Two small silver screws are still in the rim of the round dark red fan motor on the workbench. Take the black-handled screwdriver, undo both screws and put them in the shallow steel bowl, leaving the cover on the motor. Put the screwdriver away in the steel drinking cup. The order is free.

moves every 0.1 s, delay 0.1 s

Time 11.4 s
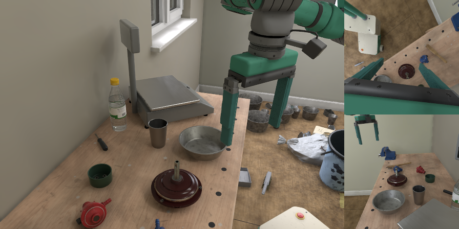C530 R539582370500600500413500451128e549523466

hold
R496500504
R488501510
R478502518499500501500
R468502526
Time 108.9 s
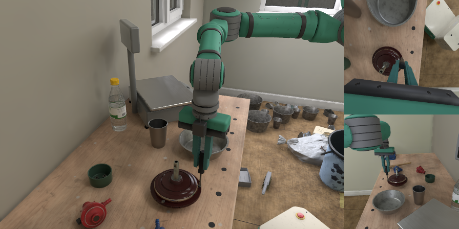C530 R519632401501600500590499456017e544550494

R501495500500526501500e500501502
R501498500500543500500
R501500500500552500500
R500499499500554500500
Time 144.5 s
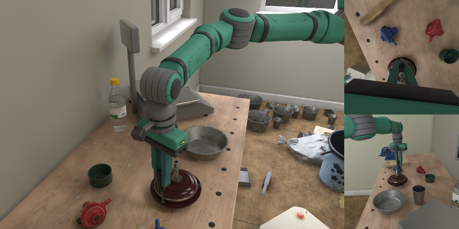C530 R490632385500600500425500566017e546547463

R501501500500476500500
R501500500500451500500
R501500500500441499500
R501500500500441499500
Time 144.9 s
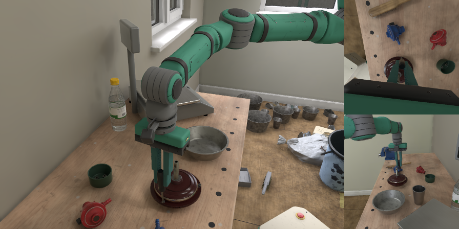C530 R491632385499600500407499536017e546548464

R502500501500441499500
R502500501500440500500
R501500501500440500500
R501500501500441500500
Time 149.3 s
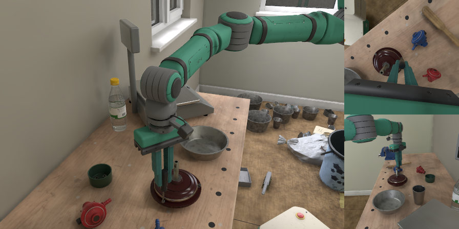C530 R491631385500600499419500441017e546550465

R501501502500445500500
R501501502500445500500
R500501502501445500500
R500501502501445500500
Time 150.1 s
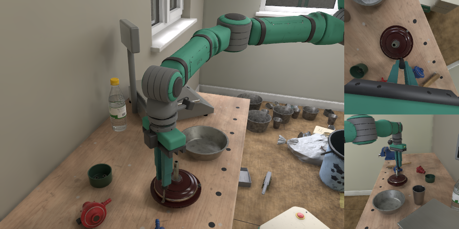C530 R491631386500600499561499421017e545551466

R500501501
hold
hold
R500498501501504500500
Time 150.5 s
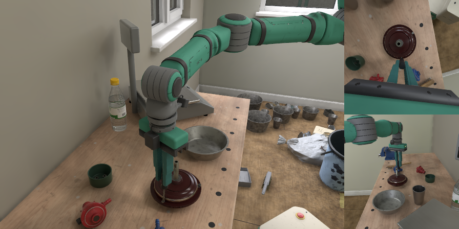C530 R491631386500600500570499428017e545551466

R500495500501510500500
R500495500501526500500
R500498499500543500500
R501499499500552501500
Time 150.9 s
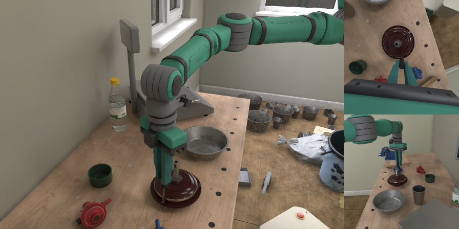C530 R491630386500600500555500417017e546550466

R501499499500554500500
R501499499500554500500
R500500499500554500500
R500499498500553500500
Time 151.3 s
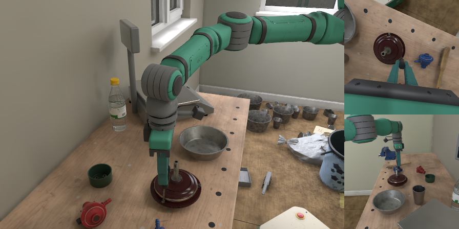C530 R492630386500600500481500402017e546550466

R499499498500553500500
R499500499500554500500
R499500500500554500500
R499500500500554500500
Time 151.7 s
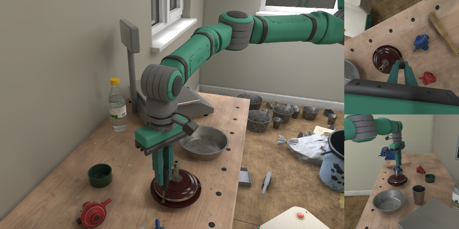C530 R491630385500600500417500445017e546549464

R499499499500554500500
R499500499500554501500
R498500500500554501500
R498500501500554500500
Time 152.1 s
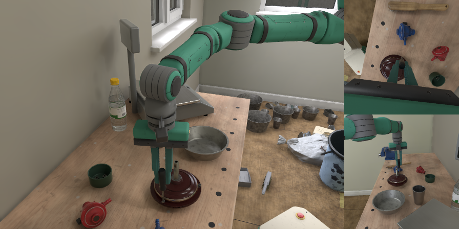C530 R491630385500600500402500521017e546548464

R498501501500550500500
R500501501500531500500
R501501501500512500500
hold
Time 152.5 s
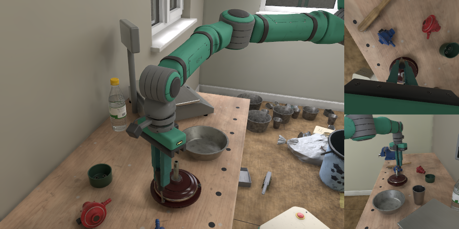C530 R490631385500600500434500575017e546548464

R500500502
R501501503
R501501502500496500500
R501501500501477500500
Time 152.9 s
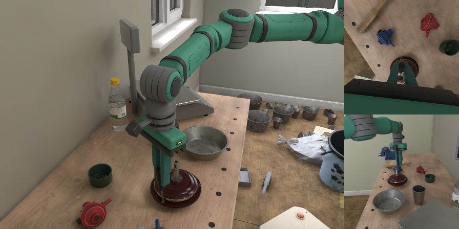C530 R491631386500600499437500578017e546548465

R500501499501457500500
R501501499501447500500
R501501500500445500500
R501501500500445500500
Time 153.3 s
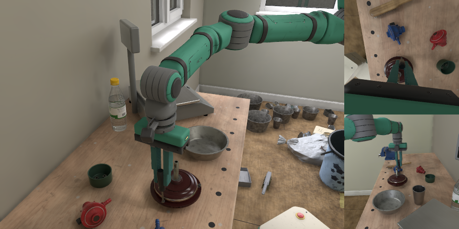C530 R491631385500600500407500536017e546549464

R501500500500445499500
R501500500500445500500
R501500501500445500500
R501500501500445500500
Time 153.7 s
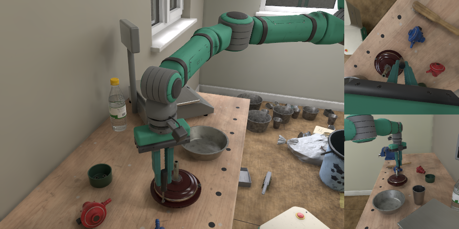C530 R491631385500600500410500457017e546550465

R500500501500445500500
R500500501500445500500
R500500501500445500500
R500500501500445500500
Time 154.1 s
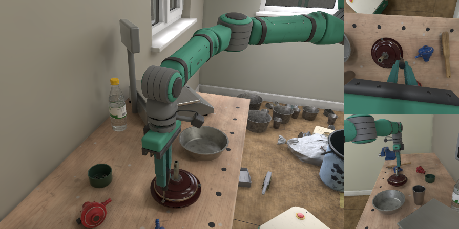C530 R491631385500600499469500405017e546551466

R500500501500445500500
R500500501500445501500
R500500501500449501500
R499497501500471500500
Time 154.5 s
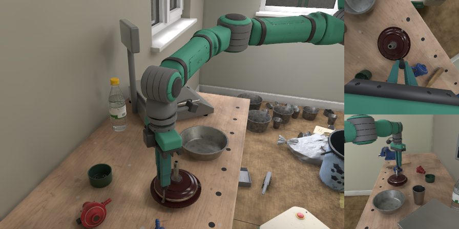C530 R491631386500600500547500412017e545551466

R499495500500498500500
R500496500500526500500
R501498500500544500500
R501499500500552500500
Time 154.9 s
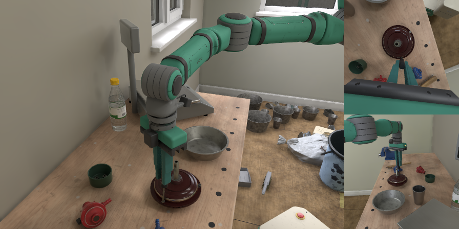C530 R491630386500600500555500417017e545551466

R501499499500554500500
R500500499500554500500
R500500499500554500500
R500499499500554500500
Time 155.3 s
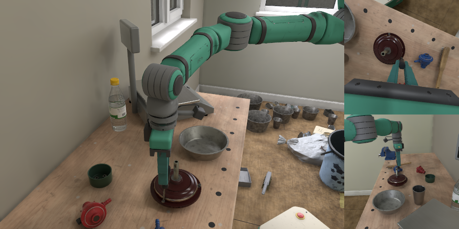C530 R492630386500600500481500402017e545550466

R500499498500553500500
R499500498500553500500
R499500499500554500500e501495496
R499499500500554500500
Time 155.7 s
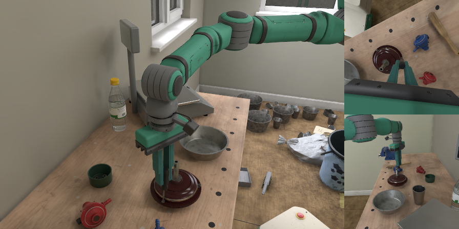C530 R491630385500600500423500437017e546549465

R499499500500554500500
R498500500500554500500
R498500500500554500500
R499500501500554500500
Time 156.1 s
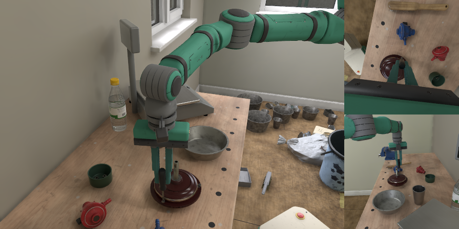C530 R491630385500600500402500521017e546548464

R499501501500550500500
R499501501500531500500
R500501501500512500500
hold
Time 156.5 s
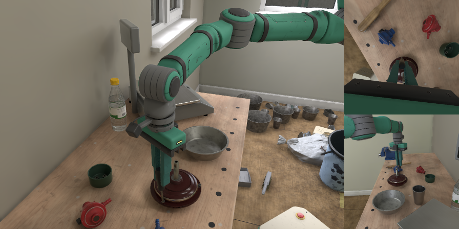C530 R490631385500600500436500577017e546547464

R501500502
hold
R500501502500496500500
R500502500501478500500
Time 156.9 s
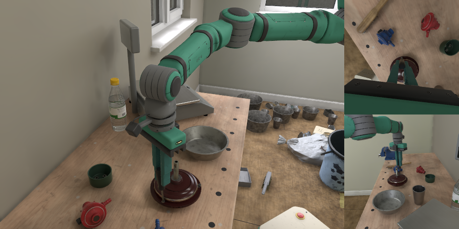C530 R491631386500600499437500578017e546547465

R500502499501458500500
R501501499501447500500
R501500500500445500500
R501500500499445500500
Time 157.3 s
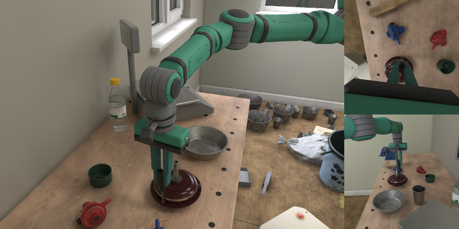C530 R491631385500600500407500537017e546548464

R501500500500445500500
R501501501500446500500
R501501501500446500500
R501501501500445499500
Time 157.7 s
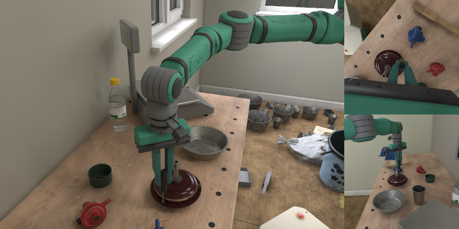C530 R491631385500600500409500458017e546549464

R501501501500445500500
R501501501500445500500
R500501501500445500500
R500501501500445500500
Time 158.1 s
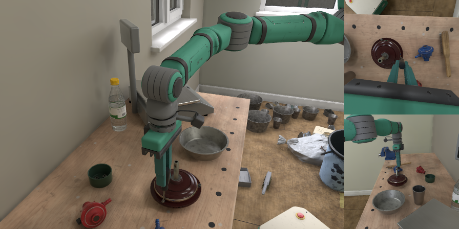C530 R491631385500600499468500405017e546550466

R500501501500445500500
R500501501500445500500
R499501501500449501500
R500501501500468501500
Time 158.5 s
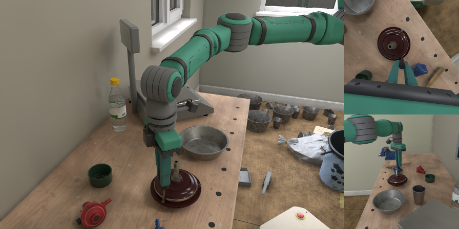C530 R491631386501600500546499411017e545551466

hold
R500501500501498500500
hold
hold
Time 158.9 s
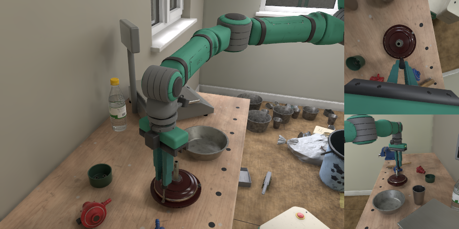C530 R491631386500600500570500428017e545551466

R500498500500504501500
R500495500500510500500
R500495500500526500500
R500498499500543500500
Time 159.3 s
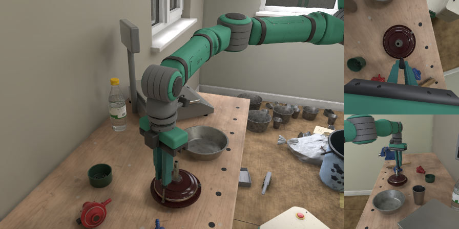C530 R491630386500600500565500424017e545551466

R501499499500552500500
R501499499500554500500
R501499499500554500500
R500500499500554500500
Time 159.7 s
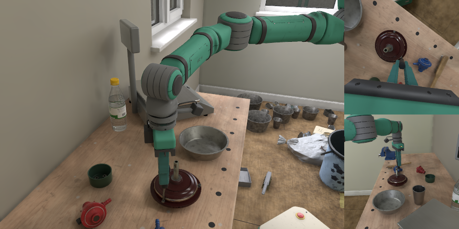C530 R491630386500600500510500401017e546550466

R500500499500554500500
R500500499500553500500
R499499499500553500500
R499499499500554500500
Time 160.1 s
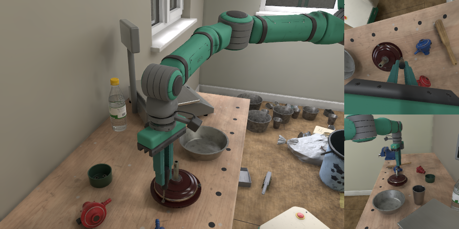C530 R491630385500600500429500429017e546549465

R499500499500554500500
R499500500500554500500
R498499500500554500500
R498499500500554500500
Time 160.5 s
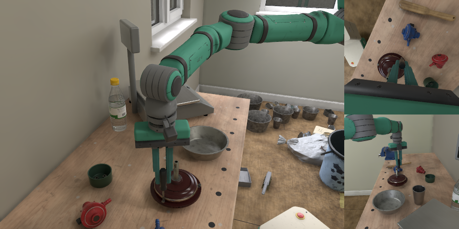C530 R491630385500600500400500501017e546548464

R499501500500554500500
R499501501501550500500
R499501501501531500500
R500501501500512501500
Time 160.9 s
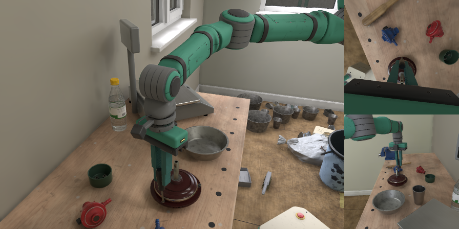C530 R490630385500600500429500571017e546548463

hold
R501500502500500500500
R501501503
R501501502500496500500
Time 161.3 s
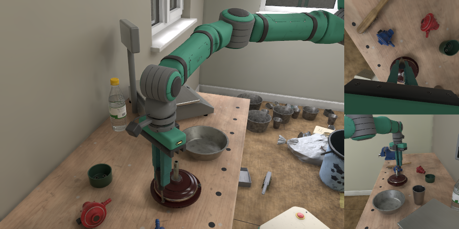C530 R490631385500600500437500578017e546547464

R500501501500477500500
R500501499501457500500
R501501499501447500500
R501501499501445500500
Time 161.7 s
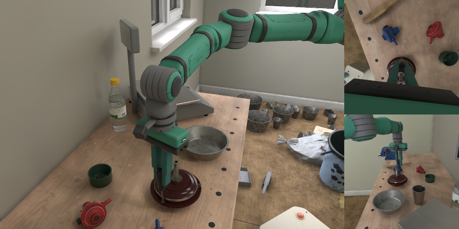C530 R491631385500600499416500554017e546548465

R501500500500445500500
R501500500500445500500
R501500501500445500500
R501500501500445500500
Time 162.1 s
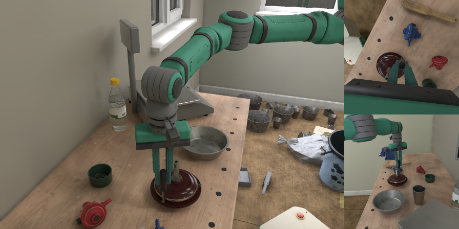C530 R491631385500600500403500476017e546549465

R500500501500445500500
R500500501500445500500
R500500501501445500500
R500500501500445500500
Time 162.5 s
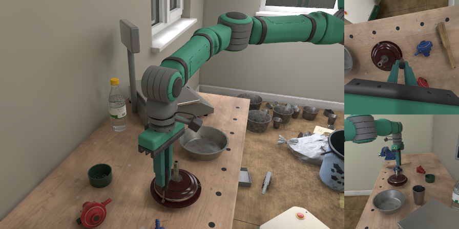C530 R491631385500600499450500413017e546550466

R500500501500445500500
R500500501500445501500
R500500501500445501500
R499500501500449500500
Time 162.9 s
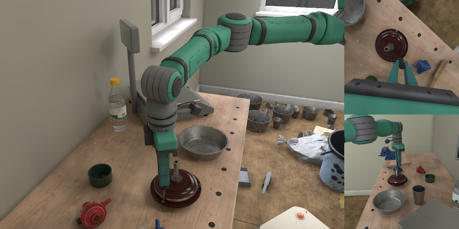C530 R491631386500600500529500404017e545551466

R499497501500471500500
R500495500500498501500
R500496500500526501500
R500498500500544500500
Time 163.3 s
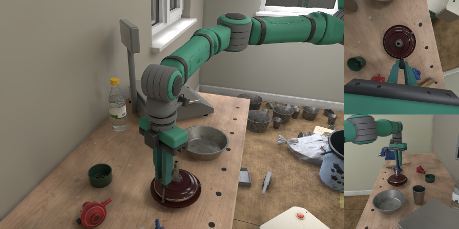C530 R491630386500600500566500425017e545551466

R501499499500552499500
R501499499500554499500
R500500499500554500500
R500500499500554500500
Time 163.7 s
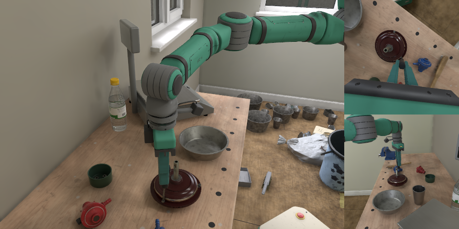C530 R491630386500600500500500400017e546550466

R501500499500553500500
R500499499500553500500
R499499499500554500500
R499500499500554500500
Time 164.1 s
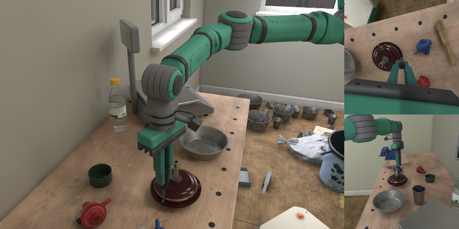C530 R491630385500600500429500429017e546549465

R499500499500554500500e501494497
R499500499500554500500
R498499500500554500500
R498499501500554500500
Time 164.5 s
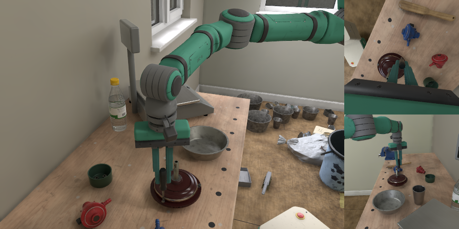C530 R491630385500600500400500501017e546547464

R499500500500554500500
R499501500500550500500
R499502501501531500500
R500501501501512500500
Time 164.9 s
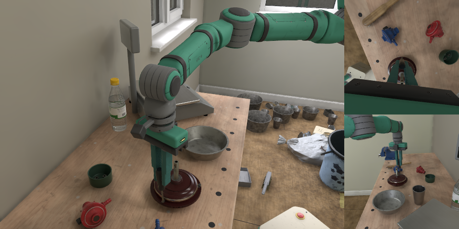C530 R490630385500600500429501571017e546547463

R501501501
R501500502
R501501503
R501501502500496500500
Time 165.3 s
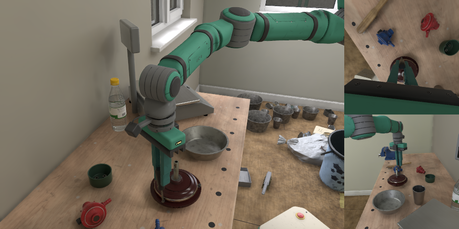C530 R490631385500600500437500578017e546546463

R501501501500478500500
R500501499501458500500
R500501499501447500500
R501501499500445500500
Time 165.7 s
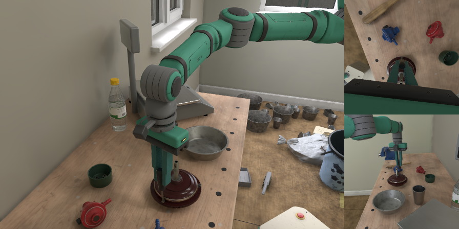C530 R491631385500600500416500555017e546547464

R501500500499445500500
R501500500500445500500
R501500500500445500500
R501501501500446499500
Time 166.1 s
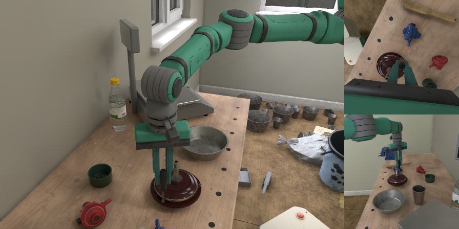C530 R491631385500600500403500477017e546548464

R500501501500446499500
R500501501500445500500
R501501501500445500500
R500501501500445500500
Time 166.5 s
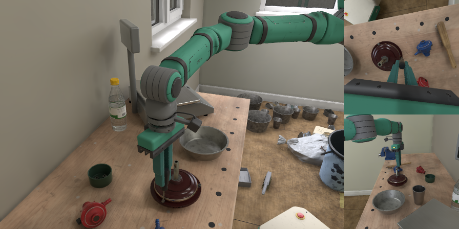C530 R491631385500600500449500414017e546550465

R500501501500445500500
R500501502500445500500
R500501501500445500500
R499501501500449500500
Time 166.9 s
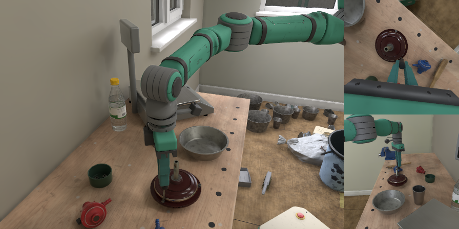C530 R491631386500600500527500404017e546550466

R499501501500468501500
R500501501500488501500
hold
hold
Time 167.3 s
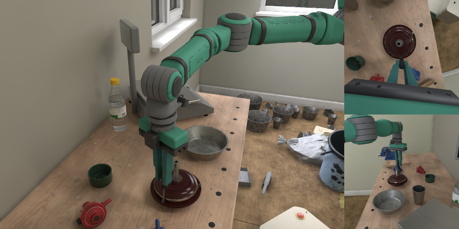C530 R491631386500600500570500428017e545551466

R499498500500504500500
R499495500500510500500
R501495500500526500500
R501498499501543500500
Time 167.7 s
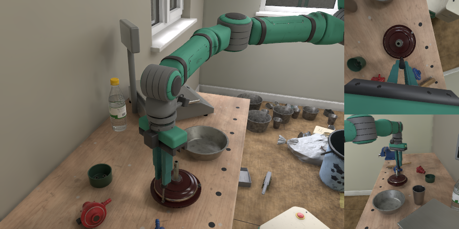C530 R491630386500600500565500424017e545550466

R501499499501552500500
R501499499500554500500
R500499499500554500500
R500500499500554500500
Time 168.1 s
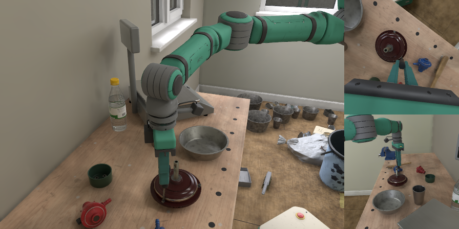C530 R492630386500600500501500400017e546549465

R500500498500554500500
R500500500500554500500
R500500499500553500500
R499499499500553501500
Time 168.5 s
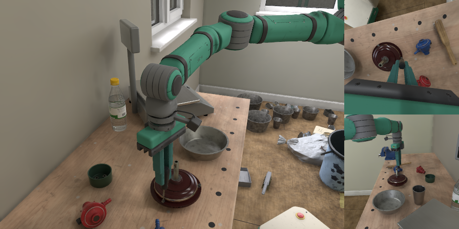C530 R491630385501600500429500430017e546549465

R499499499500554501500
R499499500500554500500
R498500500500554500500
R498500500500554500500
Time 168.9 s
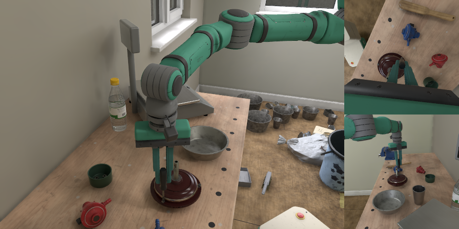C530 R491630385500600500400500501017e546548464

R498500500500554500500
R499501501500550500500
R500501501500532500500
R500501501
